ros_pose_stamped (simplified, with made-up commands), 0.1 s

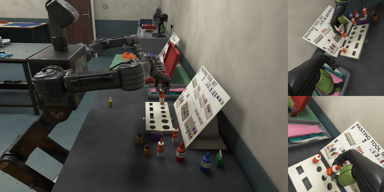R 505 83 151, 5 2 -100, 91 42 5, 18, tips 15 32 124, 23 66 125, 6 64 125, -10 43 56, -22 42 51. L 411 310 175, 1 0 -100, -78 63 -1, 43, tips 15 -17 124, 23 -76 126, 7 -76 126, -10 -40 66, -21 -39 60. Base. Camera 377 -928 620, 3 90 -44, 100 -2 2
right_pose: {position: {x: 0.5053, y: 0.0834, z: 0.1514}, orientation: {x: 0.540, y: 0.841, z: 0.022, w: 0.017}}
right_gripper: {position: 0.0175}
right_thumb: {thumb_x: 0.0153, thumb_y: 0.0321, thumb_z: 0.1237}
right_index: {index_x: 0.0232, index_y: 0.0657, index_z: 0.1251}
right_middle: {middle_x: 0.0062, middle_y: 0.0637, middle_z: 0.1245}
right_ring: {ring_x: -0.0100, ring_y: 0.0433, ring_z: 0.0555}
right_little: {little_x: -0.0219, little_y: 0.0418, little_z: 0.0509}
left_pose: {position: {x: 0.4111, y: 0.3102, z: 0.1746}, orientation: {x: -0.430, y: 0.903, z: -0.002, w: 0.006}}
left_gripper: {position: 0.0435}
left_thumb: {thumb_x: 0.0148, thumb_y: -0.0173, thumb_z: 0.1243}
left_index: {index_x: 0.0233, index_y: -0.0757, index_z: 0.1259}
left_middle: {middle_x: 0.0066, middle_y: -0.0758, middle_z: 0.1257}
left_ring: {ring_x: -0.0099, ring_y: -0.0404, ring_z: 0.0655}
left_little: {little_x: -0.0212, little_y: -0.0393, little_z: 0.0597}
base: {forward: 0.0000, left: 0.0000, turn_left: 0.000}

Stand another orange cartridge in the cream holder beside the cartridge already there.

right_pose: {position: {x: 0.5172, y: 0.1047, z: 0.1291}, orientation: {x: 0.539, y: 0.842, z: 0.024, w: 0.018}}
right_gripper: {position: 0.0023}
right_thumb: {thumb_x: 0.0166, thumb_y: 0.0449, thumb_z: 0.1198}
right_index: {index_x: 0.0219, index_y: 0.0568, index_z: 0.1224}
right_middle: {middle_x: 0.0063, middle_y: 0.0596, middle_z: 0.1230}
right_ring: {ring_x: -0.0101, ring_y: 0.0436, ring_z: 0.0553}
right_little: {little_x: -0.0215, little_y: 0.0417, little_z: 0.0510}
left_pose: {position: {x: 0.4114, y: 0.3102, z: 0.1744}, orientation: {x: -0.430, y: 0.903, z: -0.003, w: 0.006}}
left_gripper: {position: 0.0438}
left_thumb: {thumb_x: 0.0149, thumb_y: -0.0169, thumb_z: 0.1243}
left_middle: {middle_x: 0.0066, middle_y: -0.0759, middle_z: 0.1257}
left_ring: {ring_x: -0.0099, ring_y: -0.0403, ring_z: 0.0656}
left_little: {little_x: -0.0209, little_y: -0.0394, little_z: 0.0597}
base: {forward: 0.0001, left: 0.0002, turn_left: 0.000}
